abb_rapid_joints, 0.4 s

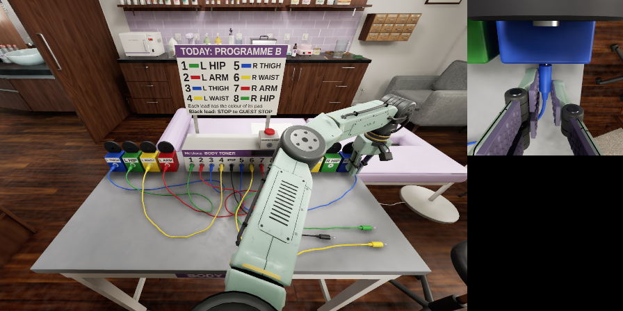R joints 18 104 98 50 -105 -93 -67, 721 -462 55, 2 0 -100, -1 -100 0, 12. Torso joints 591. Base. Head 0 39. Camera 242 0 512, 78 0 -63, 0 -100 0
MoveAbsJ [18.2,104.1,98.0,50.1,-104.6,-92.5,-67.2], vmax, fine, tool0;
g_MoveTo 11.8;
Set_torso [590.7];
Set_base [0.0,0.0,0.0];
Set_head [-0.1,39.0];

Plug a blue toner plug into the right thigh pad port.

MoveAbsJ [20.8,103.0,98.2,43.0,-103.4,-93.4,-62.7], vmax, fine, tool0;
g_MoveTo 0.0;
